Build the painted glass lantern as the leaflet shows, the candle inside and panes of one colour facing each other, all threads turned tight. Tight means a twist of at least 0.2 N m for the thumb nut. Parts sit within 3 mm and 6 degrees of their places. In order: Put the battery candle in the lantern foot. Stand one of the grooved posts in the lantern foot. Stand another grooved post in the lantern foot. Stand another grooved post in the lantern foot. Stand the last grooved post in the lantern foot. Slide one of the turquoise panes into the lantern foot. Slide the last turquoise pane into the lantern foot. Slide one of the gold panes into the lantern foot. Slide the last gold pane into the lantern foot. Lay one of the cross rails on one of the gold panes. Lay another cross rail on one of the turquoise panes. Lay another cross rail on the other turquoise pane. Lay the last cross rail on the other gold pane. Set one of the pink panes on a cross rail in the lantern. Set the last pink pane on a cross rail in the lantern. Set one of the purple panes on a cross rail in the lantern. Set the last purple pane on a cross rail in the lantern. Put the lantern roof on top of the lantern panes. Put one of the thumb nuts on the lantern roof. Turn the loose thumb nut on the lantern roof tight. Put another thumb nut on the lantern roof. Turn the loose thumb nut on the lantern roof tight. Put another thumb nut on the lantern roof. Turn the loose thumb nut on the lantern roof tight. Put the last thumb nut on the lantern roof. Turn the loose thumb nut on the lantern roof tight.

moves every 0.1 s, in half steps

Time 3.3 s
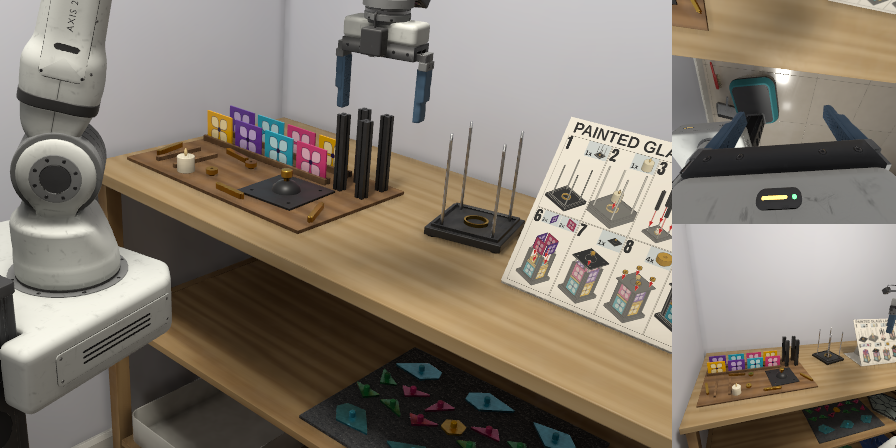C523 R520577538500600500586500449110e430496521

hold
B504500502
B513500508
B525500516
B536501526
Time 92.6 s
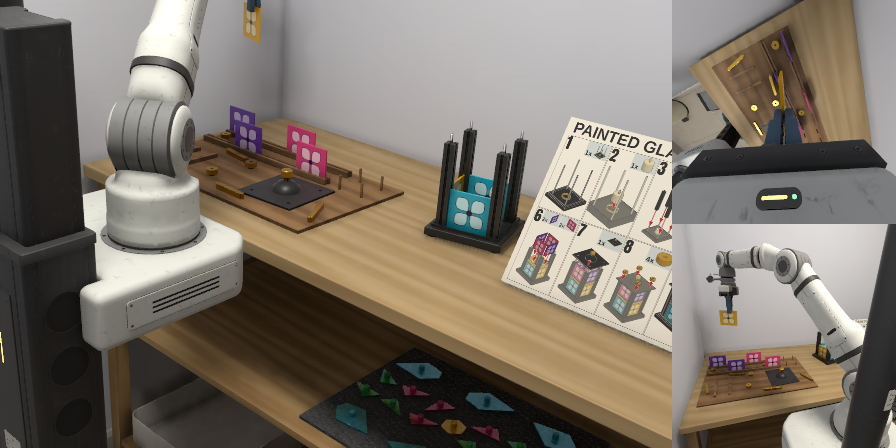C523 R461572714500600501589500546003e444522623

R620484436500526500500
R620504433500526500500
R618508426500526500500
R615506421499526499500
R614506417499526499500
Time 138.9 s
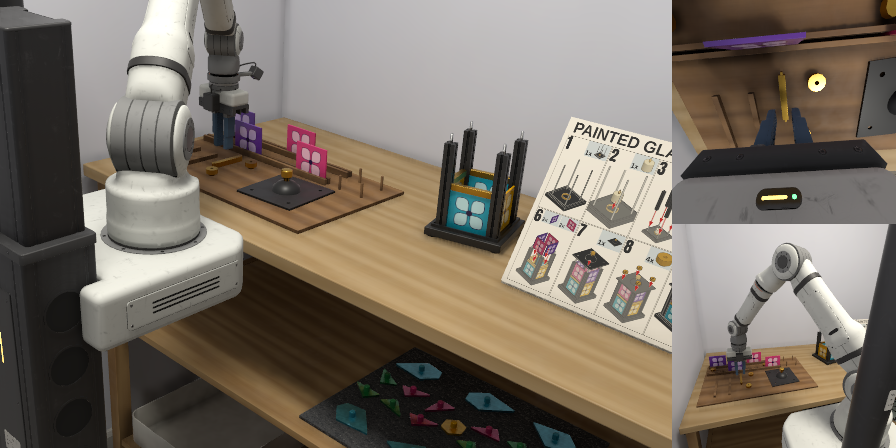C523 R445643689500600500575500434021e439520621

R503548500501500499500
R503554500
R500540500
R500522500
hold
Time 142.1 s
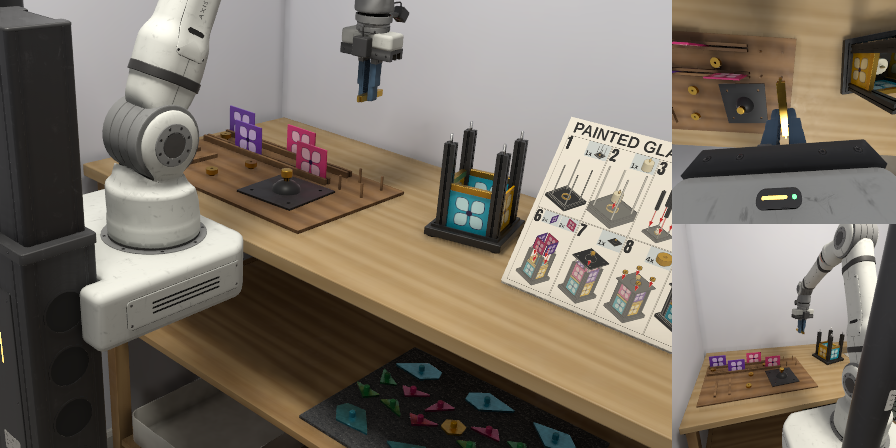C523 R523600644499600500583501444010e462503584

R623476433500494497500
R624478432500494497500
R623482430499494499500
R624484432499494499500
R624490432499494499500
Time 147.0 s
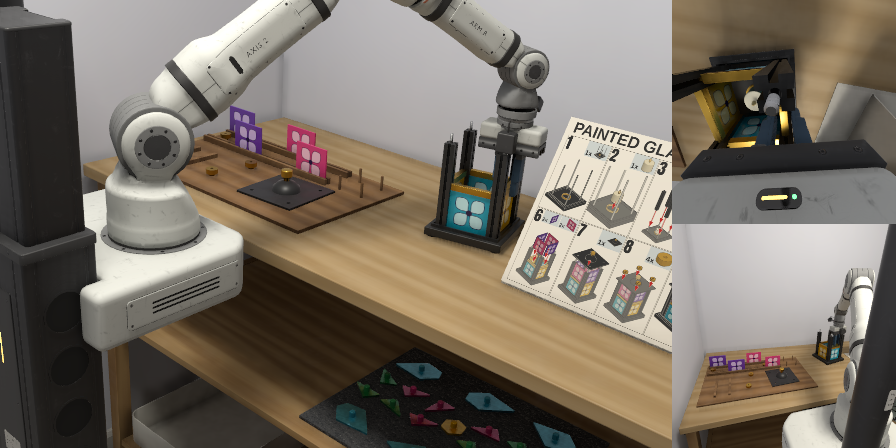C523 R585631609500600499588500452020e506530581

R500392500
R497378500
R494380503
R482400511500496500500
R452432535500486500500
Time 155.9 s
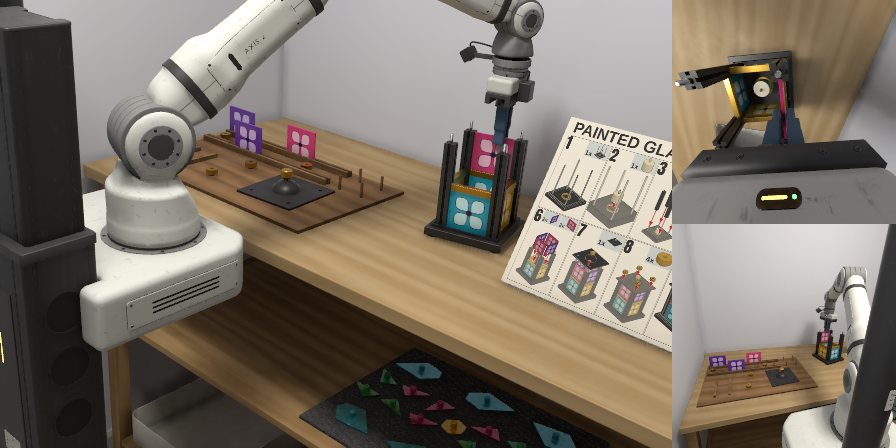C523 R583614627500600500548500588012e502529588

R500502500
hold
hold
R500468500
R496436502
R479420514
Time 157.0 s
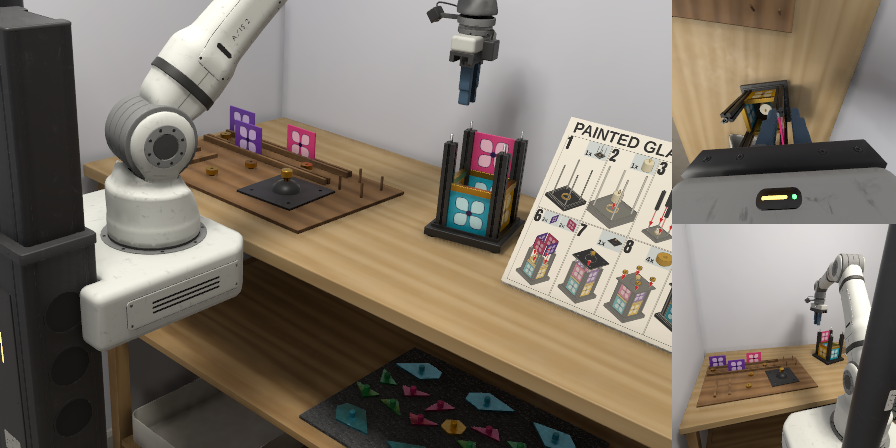C523 R565598642500600500551500586019e488519592

R387512589500508503500
R387516589500508503500
R387518589501508501500
R387520589500508500500
R388522587500508500500
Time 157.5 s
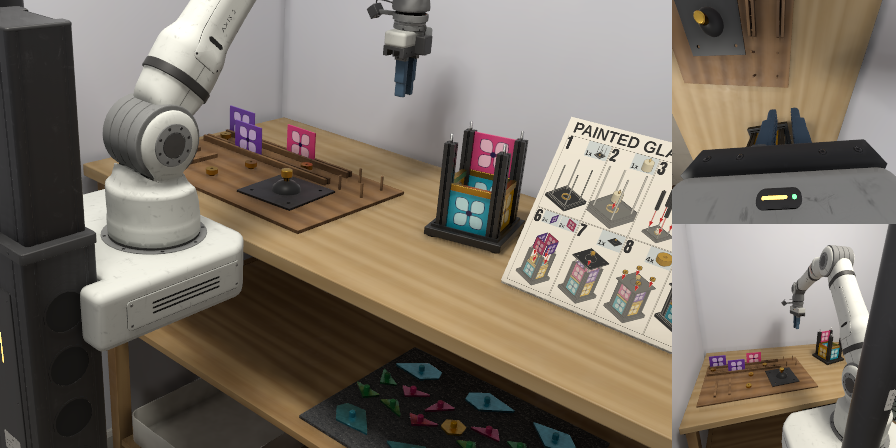C523 R536602665500600500557500582019e475515600

R388524587500508500500
R388530587501508501500
R389532586501508501500
R392538586501508501500
R394546584500508500500
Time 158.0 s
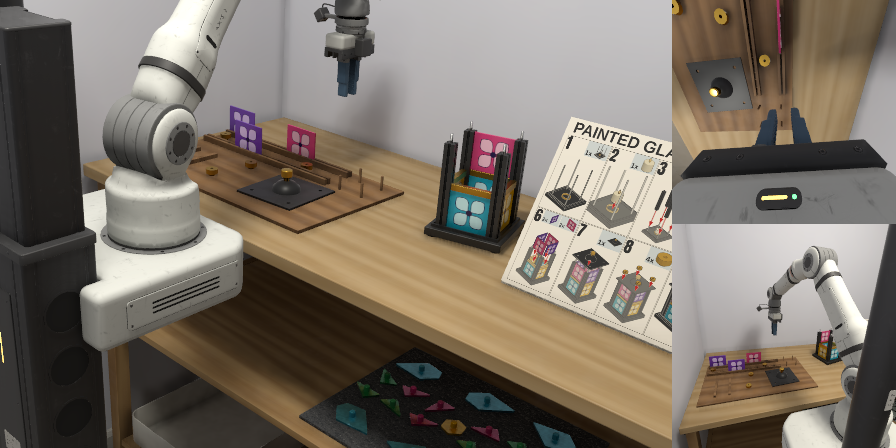C523 R509610687500600500563500578019e465518611

R399560581500508500500
R410574572501508501500
R437576551
R464568527
R486540509
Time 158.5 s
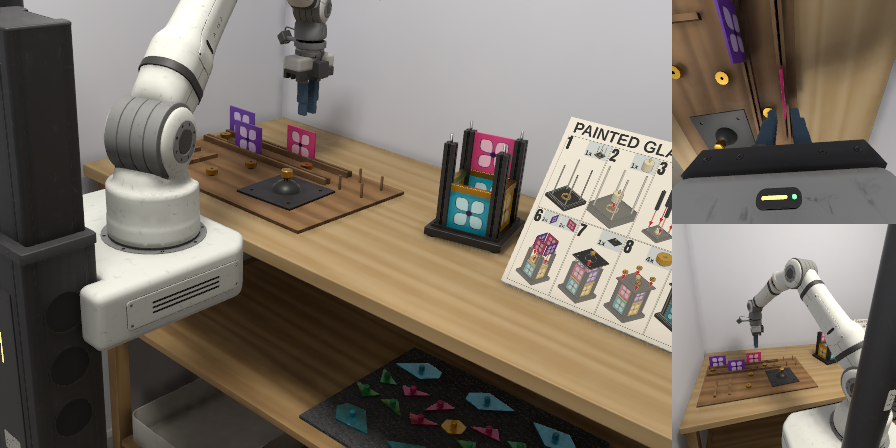C523 R490627703500600500567500574019e460527624

R496516502
R500500500500500500500
hold
hold
R500518500
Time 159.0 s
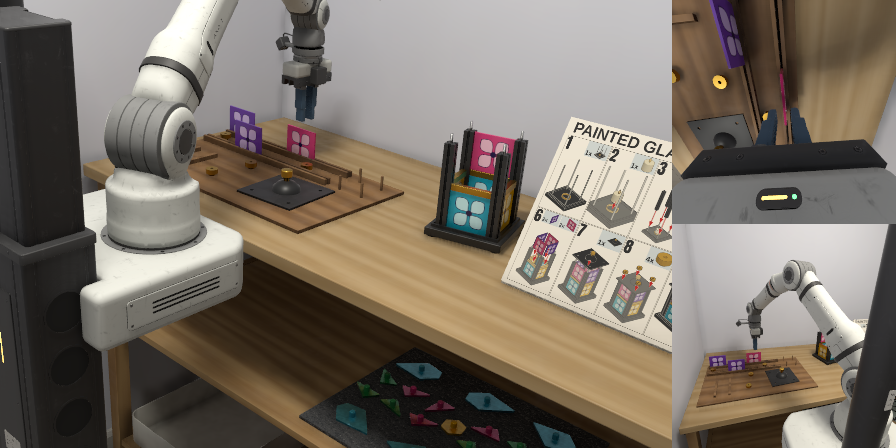C523 R489629703500600500567500574019e460528625

R501536501
R501548501
R501540501
R500524497
R500508500
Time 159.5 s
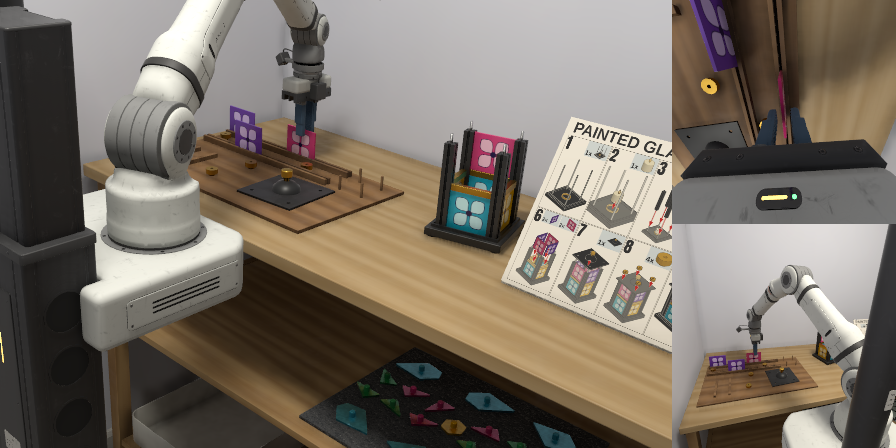C523 R489638703500600500567500574019e461531628

R500500500
R500500500500500500481
hold
hold
hold
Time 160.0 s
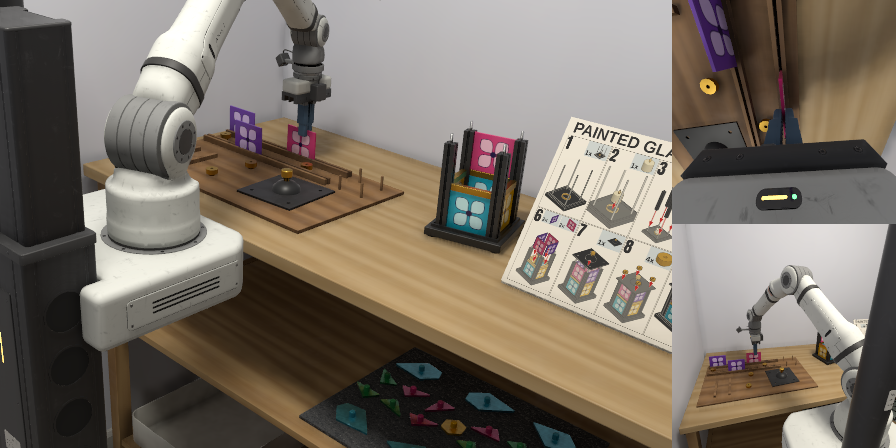C523 R489638703500600500567500574004e461532628

hold
hold
R500472500
R503444497
R513410482
R529396465500498500500
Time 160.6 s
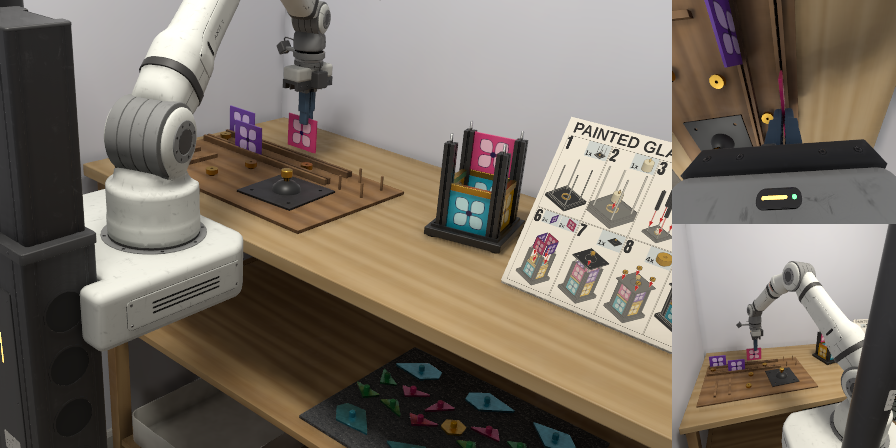C523 R490631703500600500567500574003e460527624

R550394442500496500500
R564406426500494500500
R575420414499494499500
R581428408499492499500
R583438405500492500500
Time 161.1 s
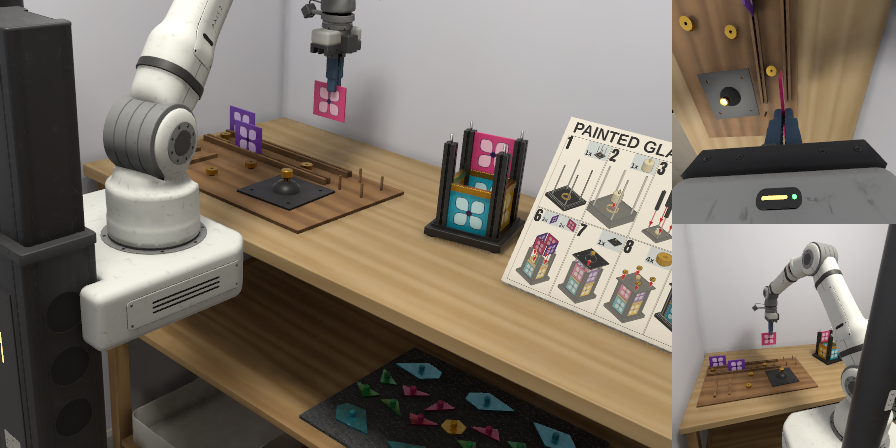C523 R506606684500600500563500577003e463514607

R585442404500492500500
R586448402499494499500
R586450402499492499500
R587454401499492501500
R590454401500492500500
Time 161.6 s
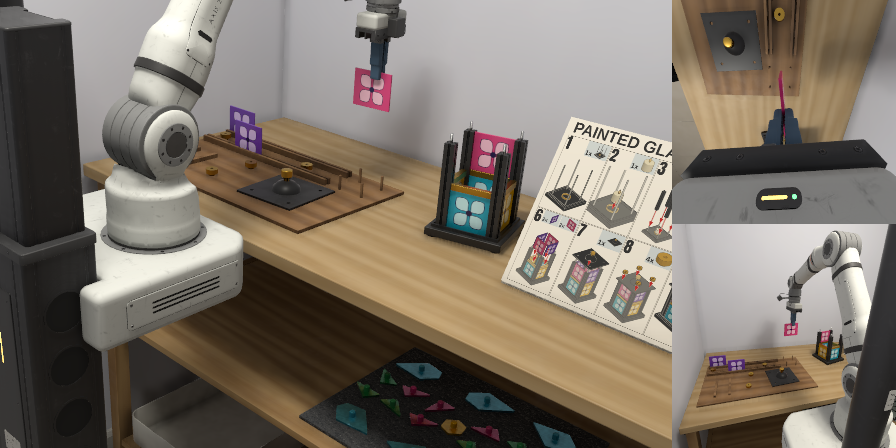C523 R525594662500600500558500581003e467508592

R590458401499494499500
R589460399499494499500
R589462399499492499500
R591466399500492500500
R593472398500492500500
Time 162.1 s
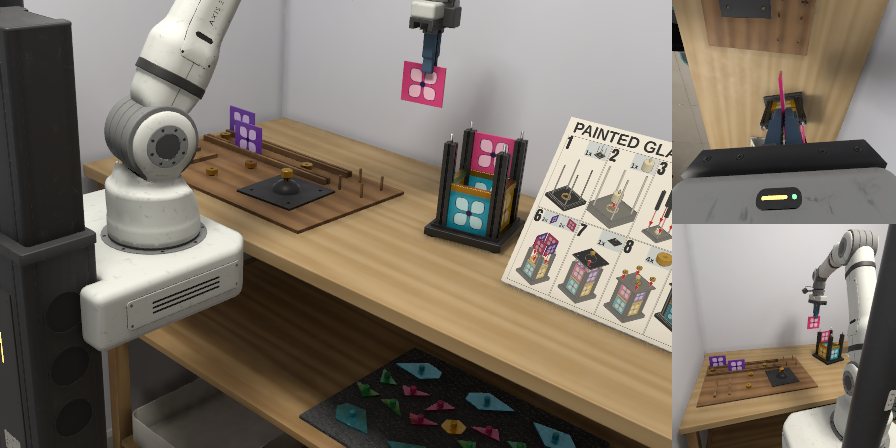C523 R550583634500600500552500585003e474507582

R593480398500494500500
R591496399499494499500
R585514404499494499500
R563534430
R536546460
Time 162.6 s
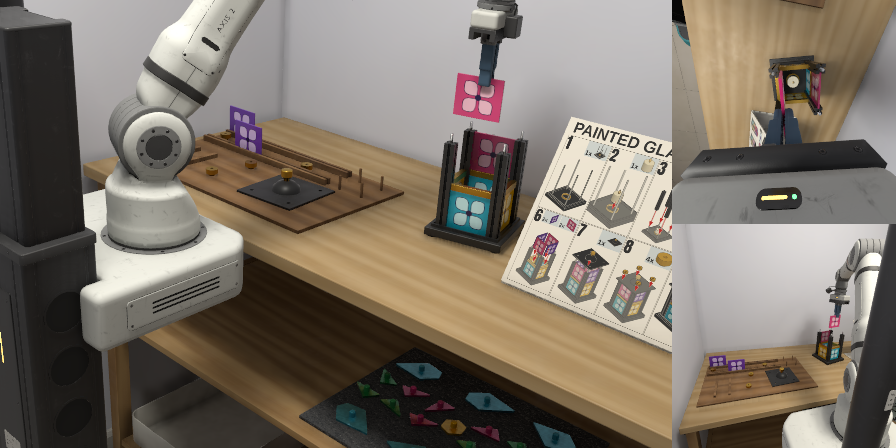C523 R571583609500600500548500588003e485511575

R512534487
R503514497
hold
hold
hold
hold
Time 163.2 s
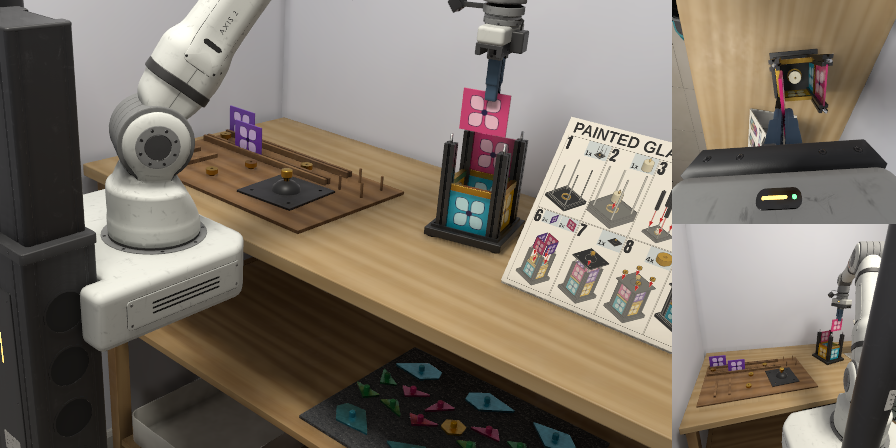C523 R573588608500600500548500588003e487512575

R495502493
R492508488
R491516486
R494524489
R497526494
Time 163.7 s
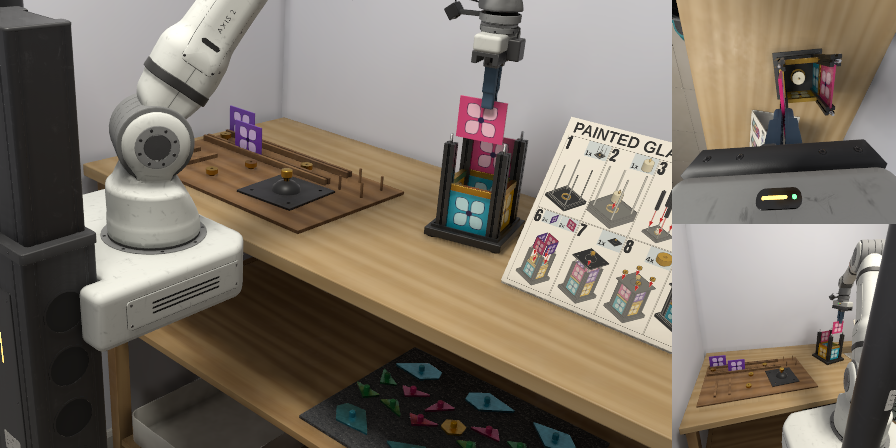C523 R571592605500600500548500588003e486511574

R498522496
R499518499
R499518499
R500512500
hold
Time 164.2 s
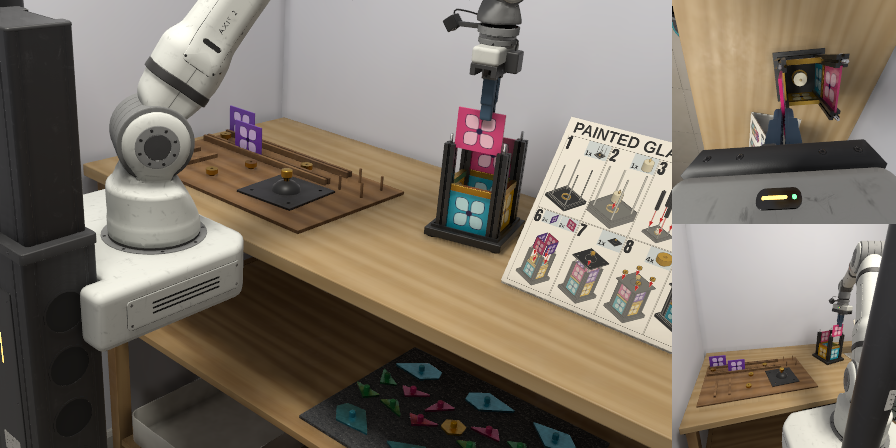C523 R571596605500600500548500588003e487512574

hold
hold
R500522500
R500548500
R500572500
R500576500
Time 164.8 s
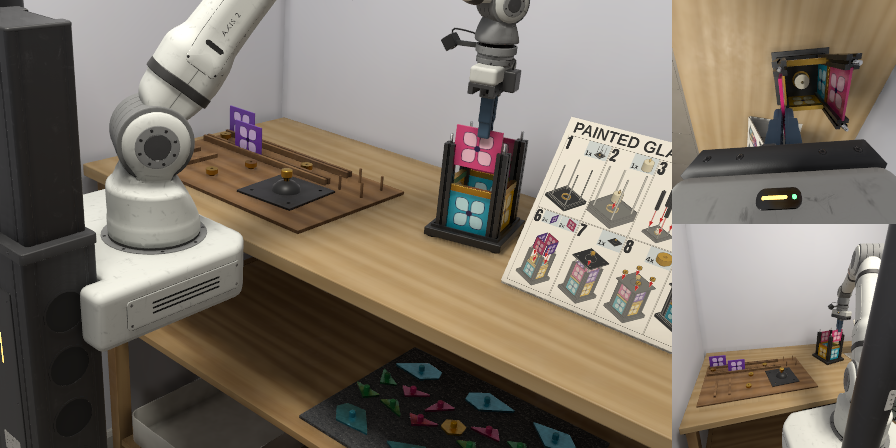C523 R571604605500600500548500588003e489513575

R499562499
R499542499500500500513
R499518499
hold
hold
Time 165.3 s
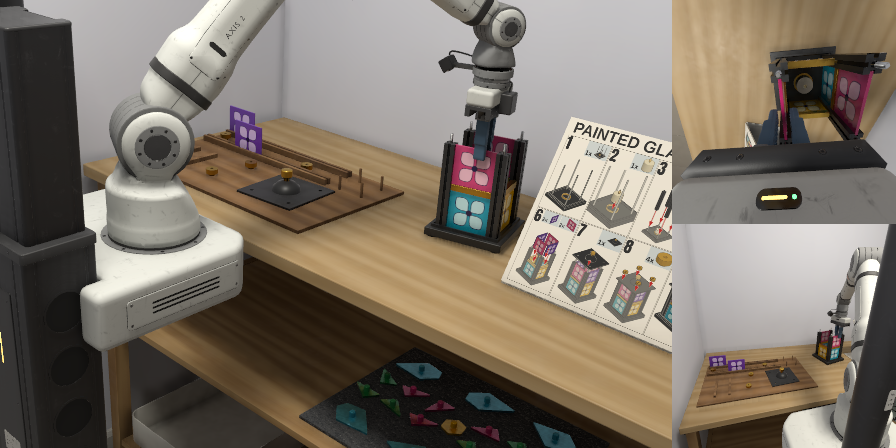C523 R571614605500600500548500588016e491515576

hold
hold
R500468500
R499438501
R485426513
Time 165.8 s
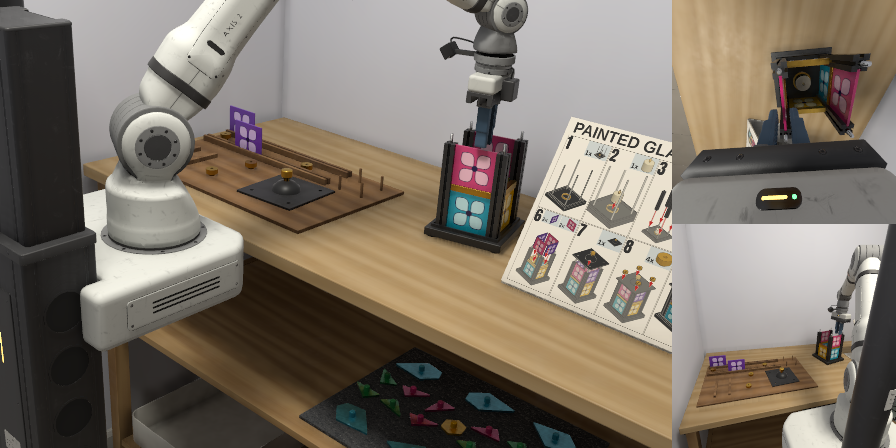C523 R571606605500600500548500588016e489514575

R465440530500502500503
R435462560
R409480579500504500500
R394498593500506500500
R393506594501508501500
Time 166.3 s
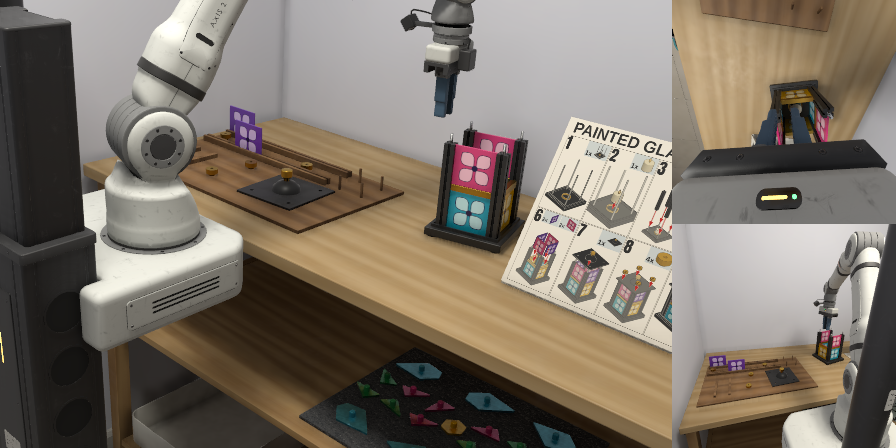C523 R551600623501600500551500586019e477507578

R394514596500506503500
R394516593500506503500
R394520593500506500500
R395520594500508500500
R395522594501508501500
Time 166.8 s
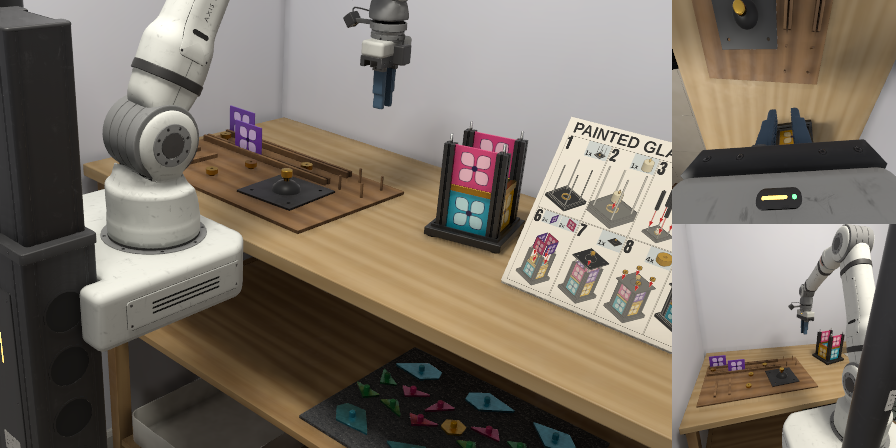C523 R525604647500600499556500583019e466505586

R395526594501508501500
R394526593501506501500
R395524594501506501500
R395526594501506501500
R397528593500506500500
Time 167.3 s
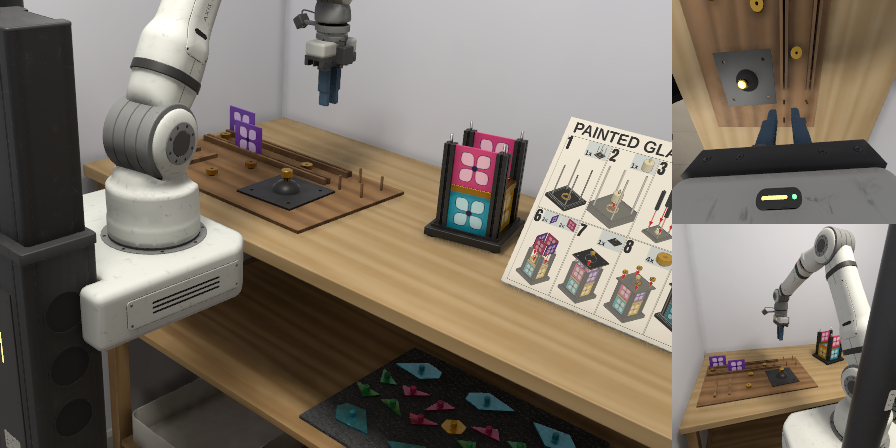C523 R499610671500600500561500579019e459507597

R397530593500506500500
R397530593501508501500
R397534593501508501500
R397536593501506501500
R400542593501506501500
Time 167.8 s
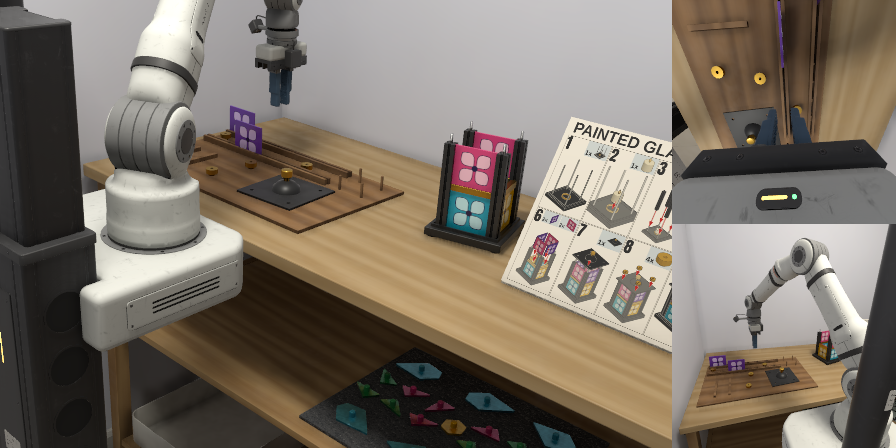C523 R473619694500600499565500576019e451515613

R405546587501506501500
R425548567
R450546546
R478530524
hold
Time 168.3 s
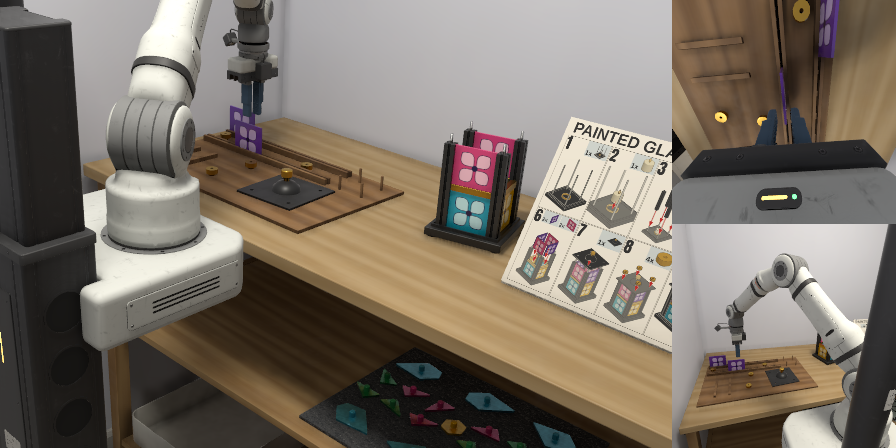C523 R459629707500600500567500574019e445525626

hold
hold
R500500500
R500502500
R500518500
R499536501
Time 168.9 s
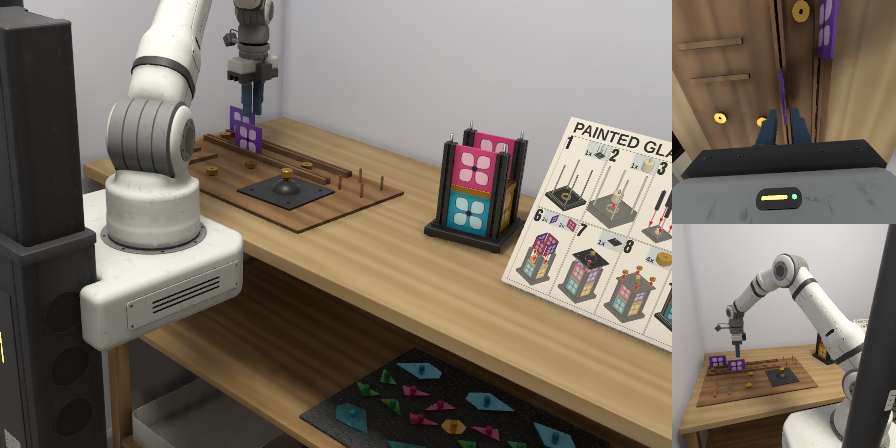C523 R459630707500600500567500574019e446525626

R499546501
R499540501
R500524497
hold
R500500500
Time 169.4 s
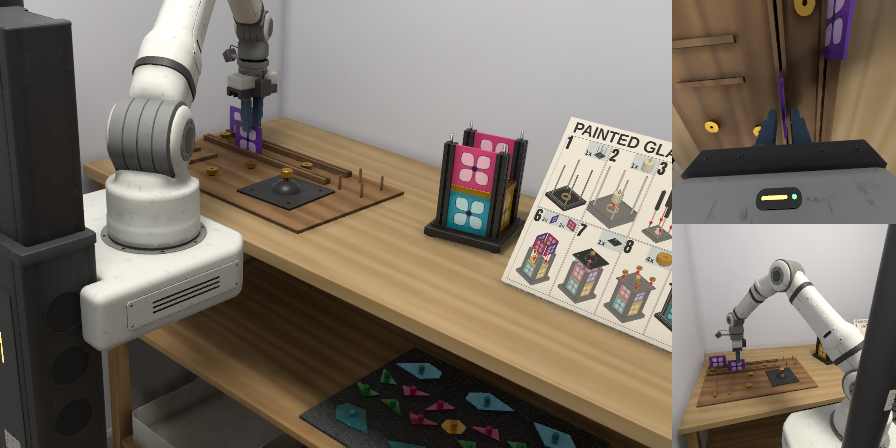C523 R459638707500600500567500574019e446529629

R500500500500500500481
R500500500
hold
hold
hold
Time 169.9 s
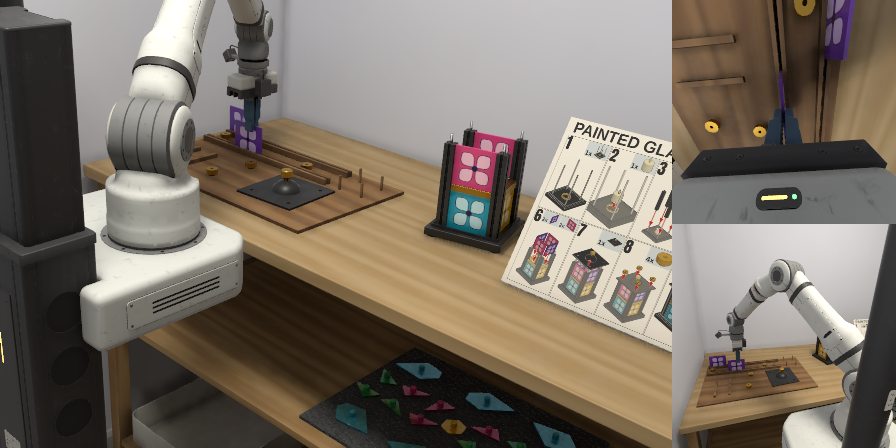C523 R459638707500600500567500574003e446529629

hold
R500474500
R503446497500502500500
R522424482501506499500
R546420461500512500500
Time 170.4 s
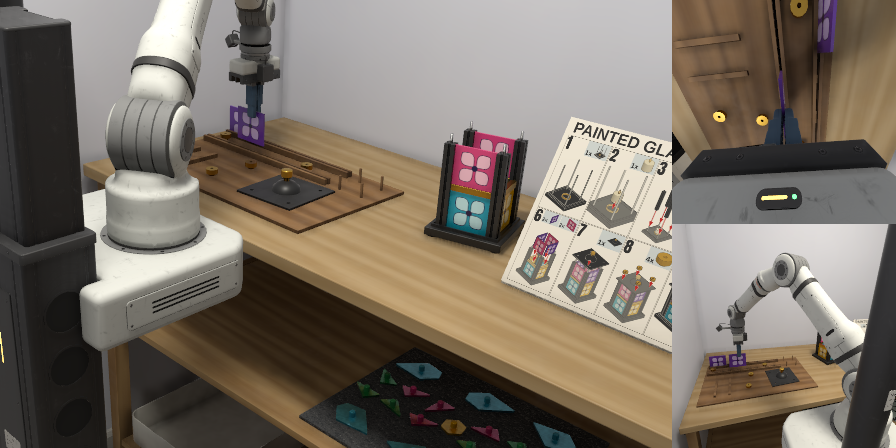C523 R462627705500600501569499572003e446525625

R571422440500522500500
R587430428500532500500
R594440420499538499500
R597444420497542500500
R598448419497542500500
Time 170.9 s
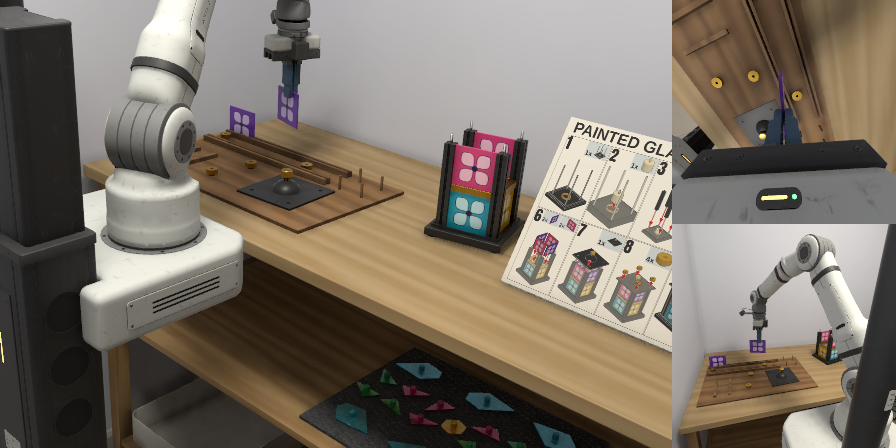C523 R484611686500600500587500549003e453513609

R599452417500542500500
R601454416500542500500
R601456416499542499500
R602456417499542499500
R602458417499542499500
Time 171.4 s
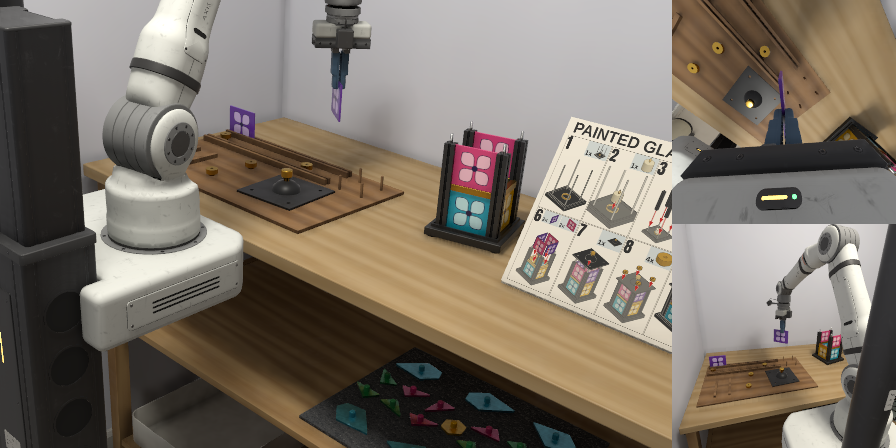C523 R509600665500600500599500514003e459506594

R602458417500542500500
R602460417500542500500
R604462416500542500500
R604464416499542499500
R604466416499542499500
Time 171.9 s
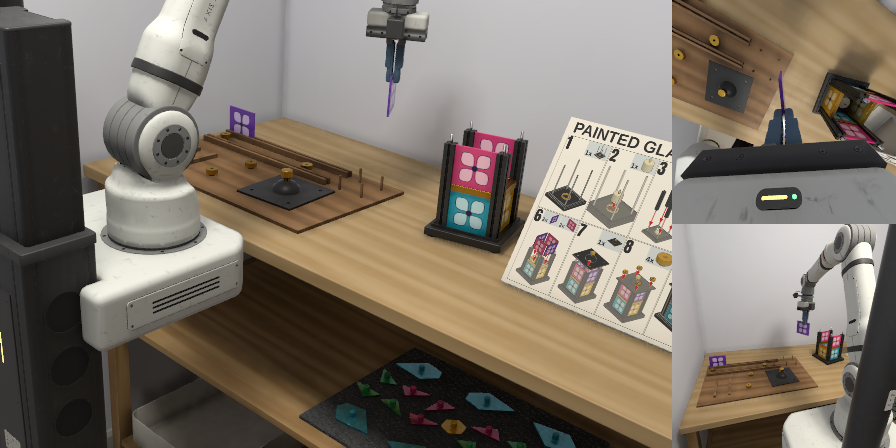C523 R535590644500600501597500478003e466505585

R604468416499542499500
R605474414500538500500
R601482419500532500500
R580500435500522500500
R554514455
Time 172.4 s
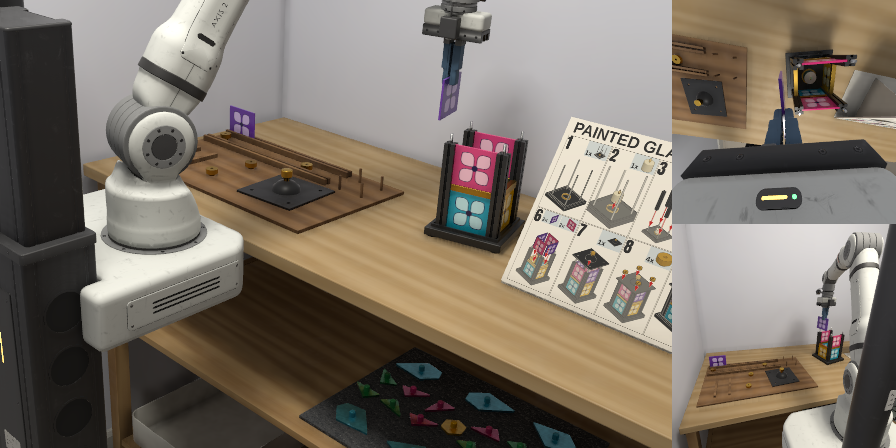C523 R558586624499600501588501452003e477508580

R529514477499502499500
hold
hold
hold
hold
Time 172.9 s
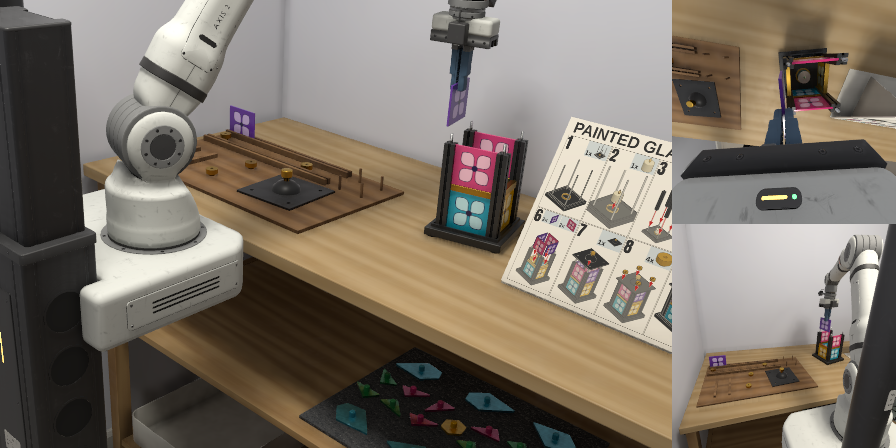C523 R560588622500600500588500452003e479509579

R506504497
R513508495
R517518494
R514524494
R507524495
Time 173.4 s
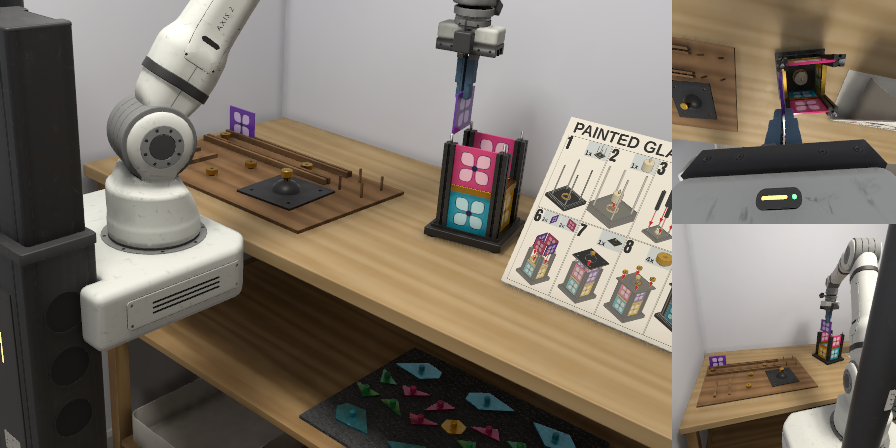C523 R563591621500600500588500452003e482510580

R504520498
R500518500
R500518500
R500512500
hold
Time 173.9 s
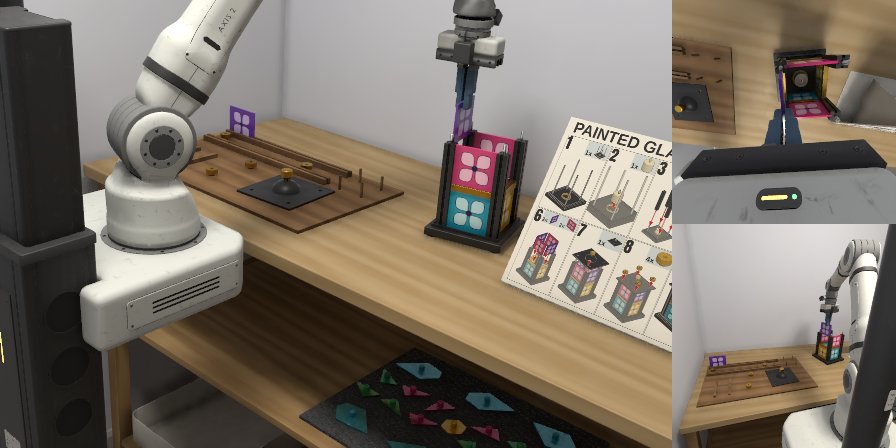C523 R563596621500600500588500452003e483511580

hold
hold
R499522499
R499548499
R500572500
R500576500
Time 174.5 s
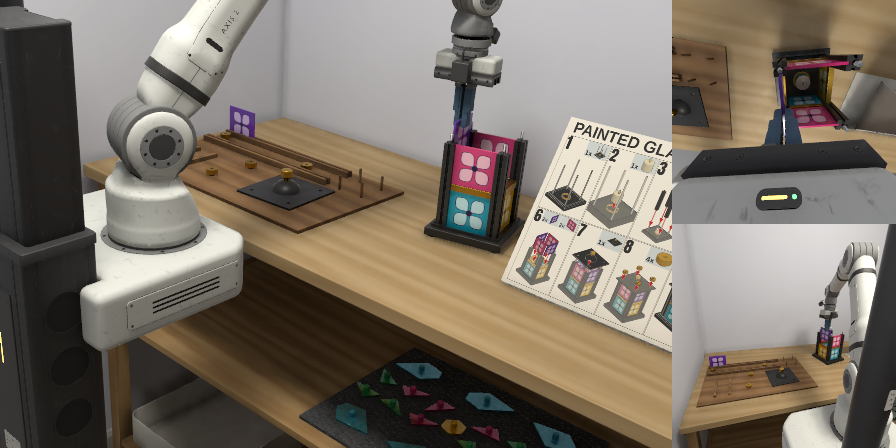C523 R563606621500600500588500452003e485513581

R500562500
R500540500500500500513
R500518500
hold
hold
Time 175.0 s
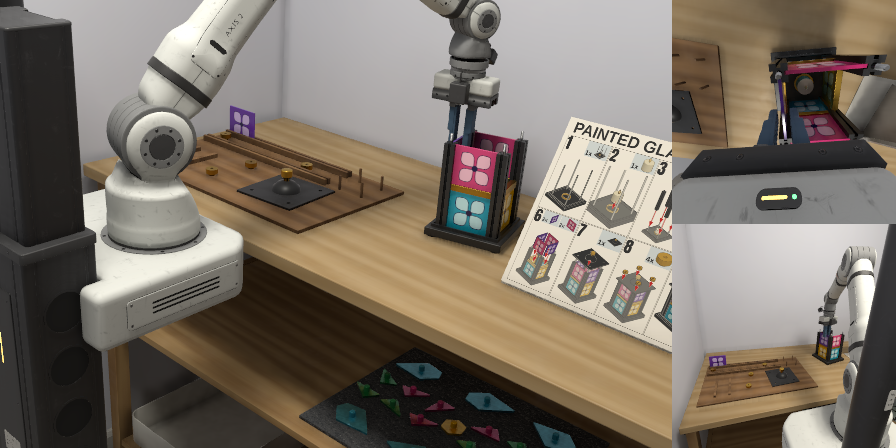C523 R563614621500600500588500452016e488515583

hold
hold
R499470499
R497442500
R486426512
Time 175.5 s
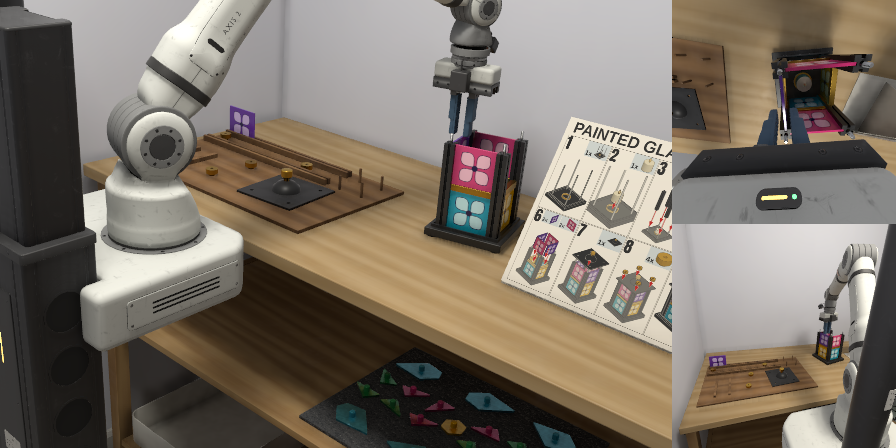C523 R563606621500600500588500452016e486513582

R470438530500496500507
R443460559499488499500
R419480583499480499500
R404496597500472500500
R403504598500466500500
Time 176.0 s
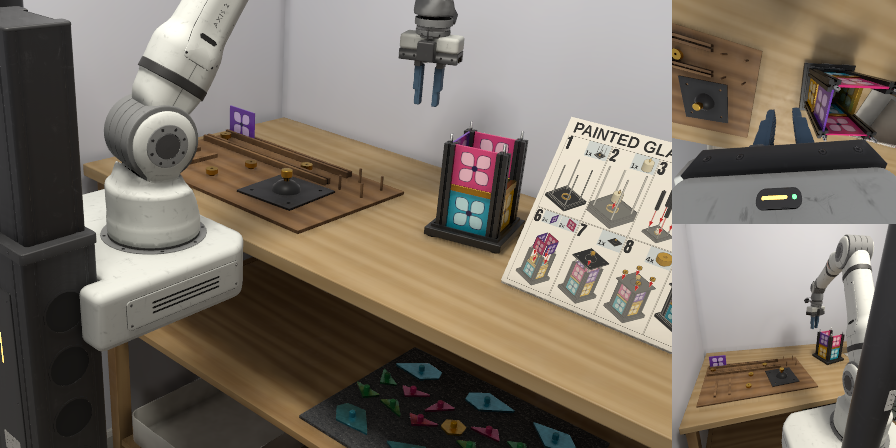C523 R546599639501600500594499466023e476509585

R404510597500464500500
R404512597500464500500
R404516597500464500500
R404518597501464499500
R403520598503464500500
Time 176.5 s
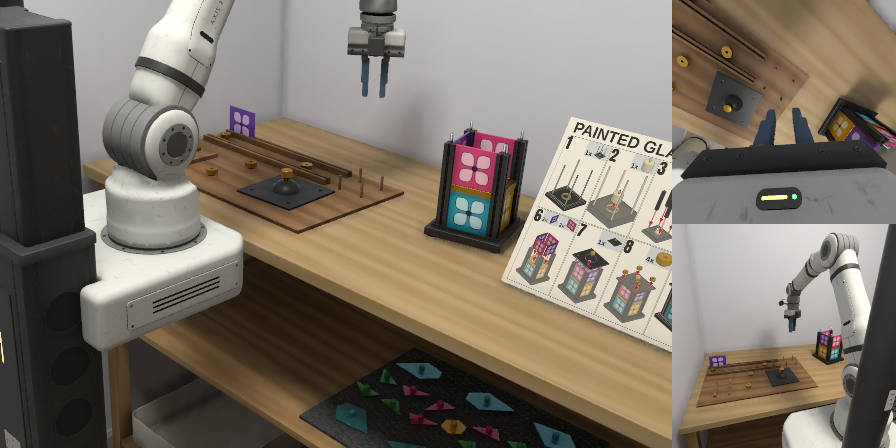C523 R522603664502600500600498497023e467509595

R403520598501464501500
R406522598500464500500
R406524598500464500500
R404524597503464500500
R404524597503464500500
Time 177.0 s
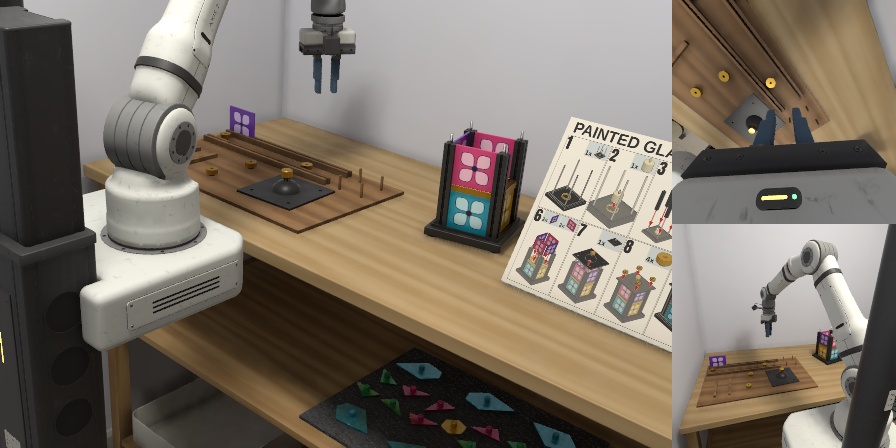C523 R498609689502600501596498529023e460514609

R405524595501464499500
R406526598500464500500
R406528598501464501500
R405530595501464501500
R405532595503464500500
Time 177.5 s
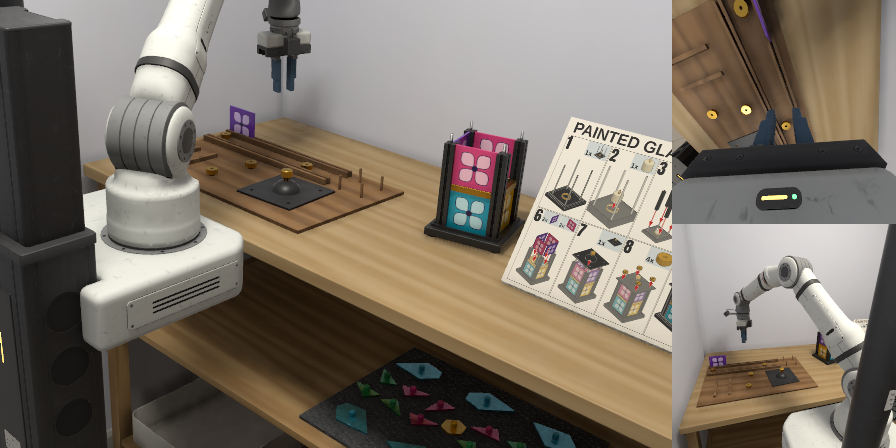C523 R476615711502600501584497554023e452526625

R405534595501464499500
R408538595501468499500
R414544589501474501500
R431546570501484501500
R454544548501492501500
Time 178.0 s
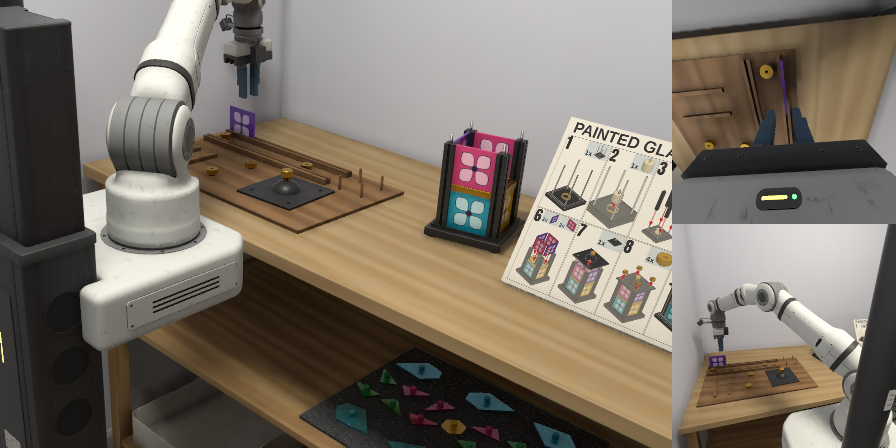C523 R454627735502600502567497574023e443546642

R478526524
hold
hold
hold
hold
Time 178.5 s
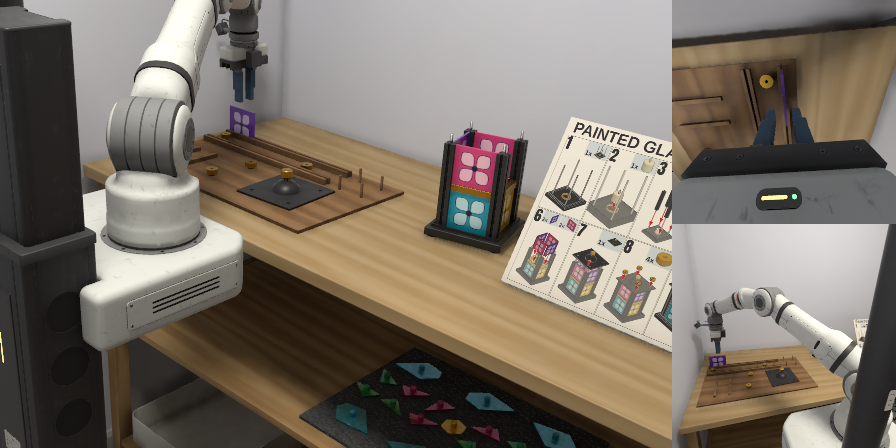C523 R452629736502600502567497574023e442550644

R501518499501500499500
R501536499
R501548499
R500542500
R501524499500502500500
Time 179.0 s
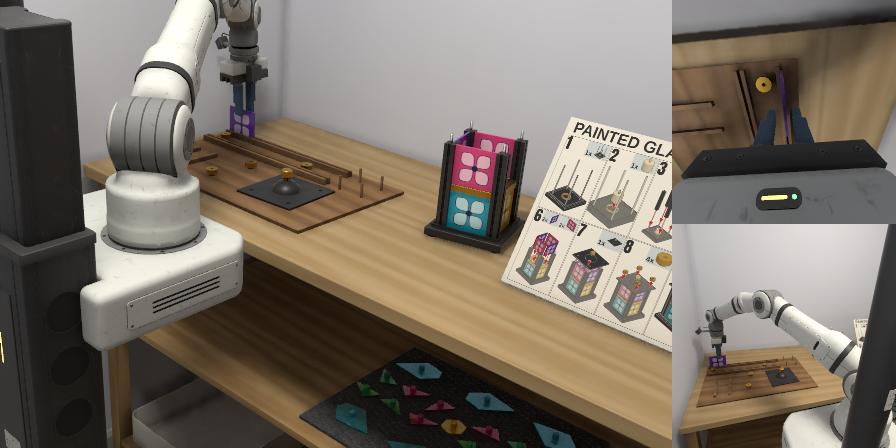C523 R452638736503600503567496574023e442552645

R500508500
hold
R500500500500500500477
hold
hold
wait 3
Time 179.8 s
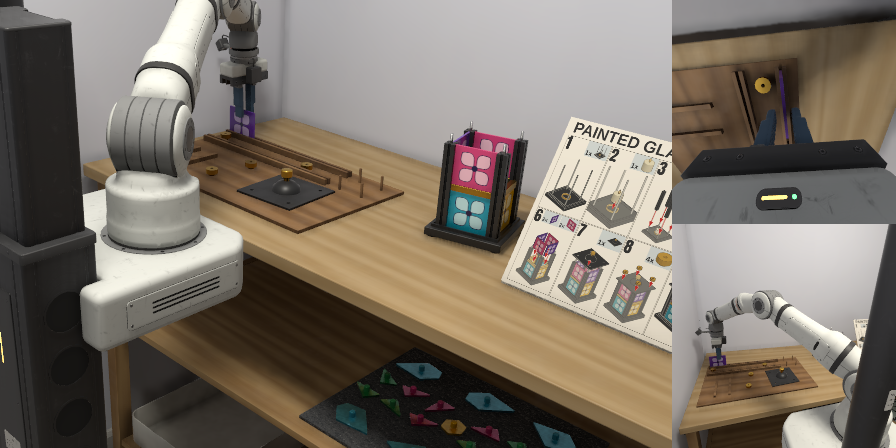C523 R452638736503600503568496573022e442553645

hold
hold
hold
hold
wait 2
R499472499
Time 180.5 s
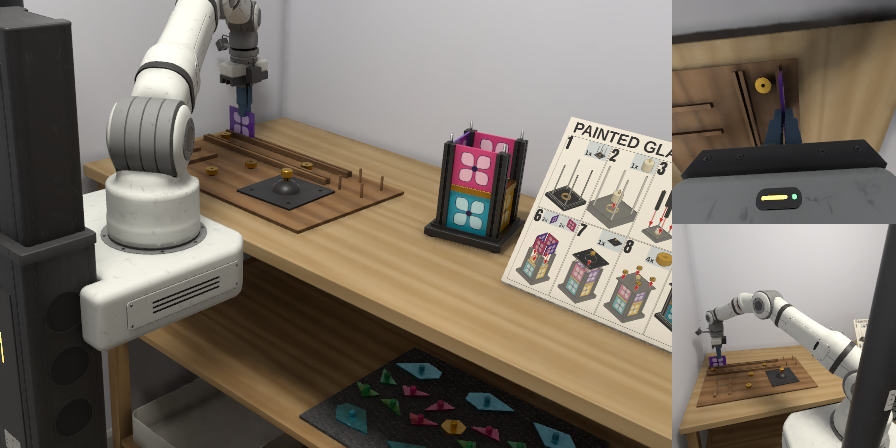C523 R452638736503600503568496574003e442553645

R503446494
R523422475500502500500
R549422450500506500500
R574426427500514500500
R586434414499522501500
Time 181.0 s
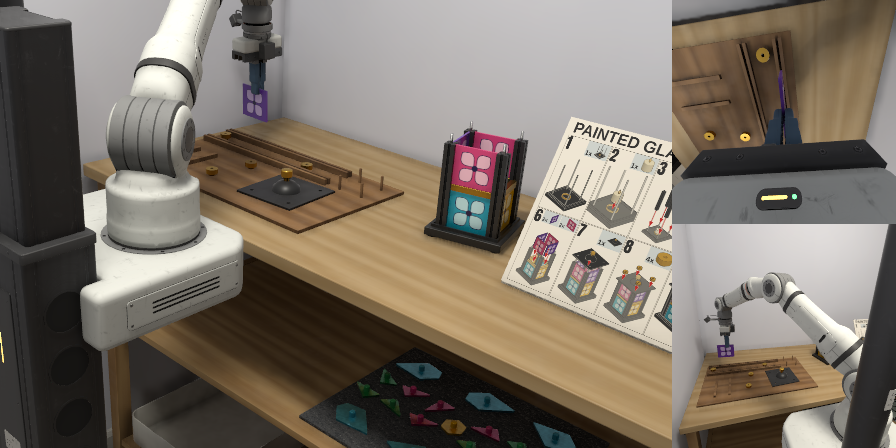C523 R463620725503600503572496569003e445538637

R595442408499528501500
R599448406497532500500
R600450405497534500500
R599452406497532500500
R599456406499532501500
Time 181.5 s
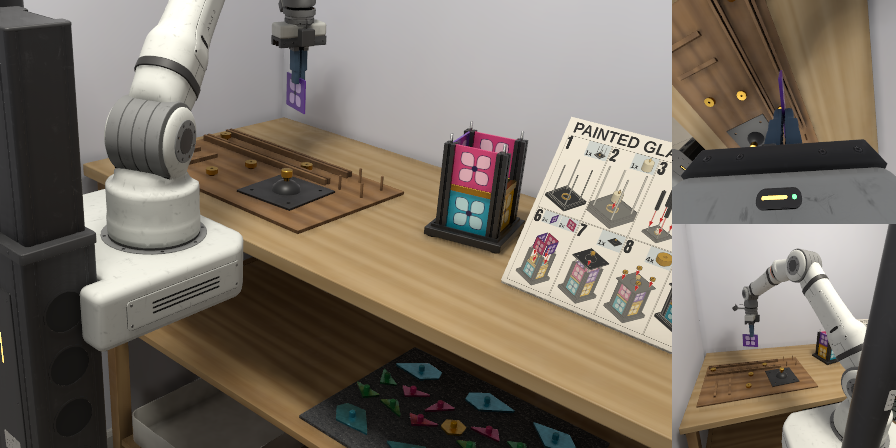C523 R487607702502600501588497547003e455521619

R600458405500532500500
R602458403500534500500
R600458405497532500500
R602458406497532500500
R602460406499532501500
